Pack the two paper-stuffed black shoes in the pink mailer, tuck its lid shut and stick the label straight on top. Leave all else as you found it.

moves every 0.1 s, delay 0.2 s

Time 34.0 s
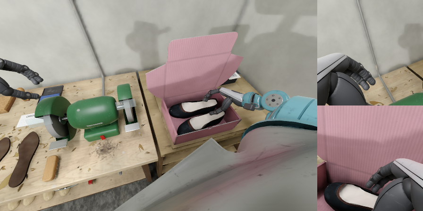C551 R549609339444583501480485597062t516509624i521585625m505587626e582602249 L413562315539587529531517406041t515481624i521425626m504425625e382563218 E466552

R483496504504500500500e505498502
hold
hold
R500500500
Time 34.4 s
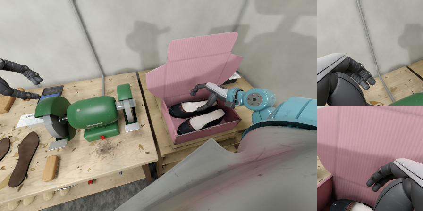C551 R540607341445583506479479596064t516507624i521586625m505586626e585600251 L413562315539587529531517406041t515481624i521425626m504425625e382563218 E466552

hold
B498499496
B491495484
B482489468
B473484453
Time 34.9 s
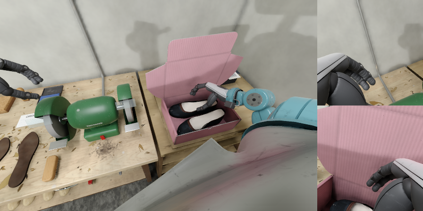C551 R540607341445583506479479596063t516508624i521586625m505586626e586600250 L413562315540587529531517406041t515481624i521425626m504425625e383563218 E466552

B467480442
B463478435
B462478433
B463479436
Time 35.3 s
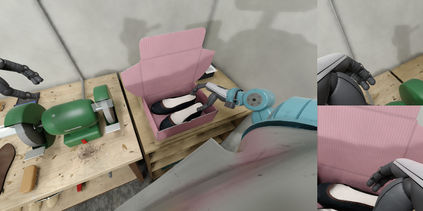C551 R540607341445583506479479595063t516508624i521586625m505586626e588600247 L413562315540587529531517406041t515481624i521425626m504425625e384563221 E466552

B467482443
B474485453
B482490468
B492495485
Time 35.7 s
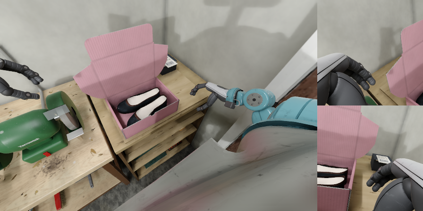C551 R540607341444583506479479595063t516508624i521586625m505586626e586600249 L413562315539587529531517406041t515481624i521425626m504425625e383563220 E466552

hold
hold
hold
hold
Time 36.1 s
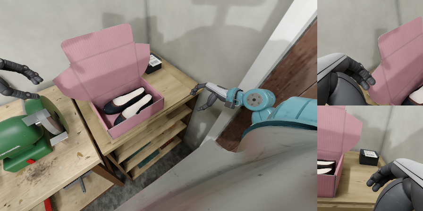C551 R540607341444583506479479595063t516508624i521586625m505586626e585601251 L413562315539587529531517406041t515481624i521425626m504425625e382563218 E466552

hold
hold
R487497505505498500500t500502500i500499500m500499500 L498501501500498498500t500498500i500502500
R474493511512497499500t500507500i500493500m500493500 L496502502501496497500t500495500i500506500m500504500
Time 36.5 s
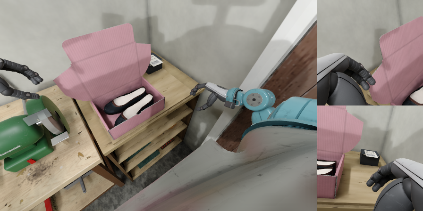C551 R540607341444583506479479595063t516508624i521586625m505586626e585601251 L413562315539587529531517406041t515481624i521425626m504425625e382563218 E466552

R461490516517495498500t500513500i500488500m500488500e493506512 L494502503502494496500i500505500
R454488519520494498500t499512500i500488500m500488500e491507517 L492503504502492495500m500504500
R451483523521494498500t500511500i500488500m500488500 L493503504502491494500t500497499i500503499m500501500
R451478525519496499500t500508500i500495500m499494500 L492504505502491494500t501489497i500508498m500503499
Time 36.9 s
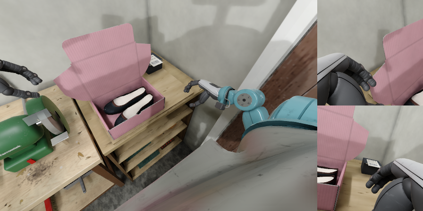C551 R528604347445582518473463589045t516517624i521577625m505577626e581603256 L411563316541585533538517409033t515477624i521430626m504428625e383565217 E466552

R457467527512498498500t500502500i500496500m499496500 L492504505502491493500t500499500i500501500m500500501
R465458528504501498500i500499500 L492504505502490493500t501494499i500503499m500502499
R473452529498503498500t500506499i499494499m500496499e464499568 L492503504502490493500t500505502i500495501m500501501
R477451530495504498500t500502500i500499500m500499500 L492504504501491494500i500496501m500501500
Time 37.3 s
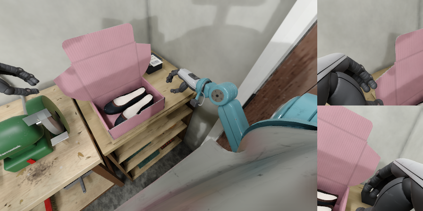C551 R509593358447578533468445577029t515524624i521568625m504568626e569608274 L408564318544580541551515415025t515471623i521434625m504430625e384568216 E466552

R478452534492501497500t500506499i500496499m500498499 L492504504501491494500
R477455540490498497500t500499500i500502500m500501500 L493504505502491494500t500502500
R476459545489494497500 L493503505502490494500
R476462547488490497500 L492504504502490493500
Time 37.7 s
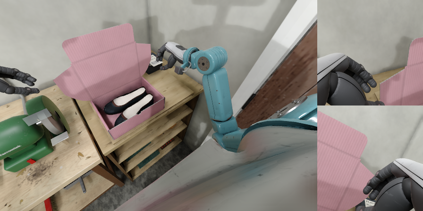C551 R499573371451583527468454583022t515529624i521565625m504566625e556599306 L404565320545574549563511424029t515475625i521431626m504431625e385570216 E466552

R476464548488488498500 L492504504502491493500
R475467546488488499500e470438544 L493504505502491494500
R468475535487487501500e467444531 L493504505502491494500
R459486519487486504500 L492505506502491494500
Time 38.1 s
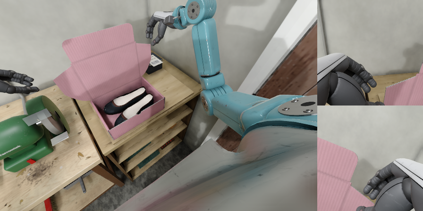C551 R489558390452588504454471584025t515527624i521567625m504567625e545574329 L401567322545569557574507433030t515475624i521431626m504431625e387574216 E466552

R456500497489488507500 L491508509502491494500
R459511480492492508500 L492510513502492494500
R469515477495496506500 L494511515501494496500
R479512483498498504500 L496512516
